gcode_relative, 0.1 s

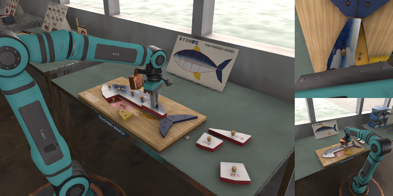R 472 -173 68, 0 0 -100, -100 -5 0, 15. Base. Camera -371 -709 663, 72 49 -49, 55 -83 -3

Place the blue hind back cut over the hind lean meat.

G91 G1 X-0.8 Y0.6 Z-1.7 A0.0 B0.0 C0.0 S0.0
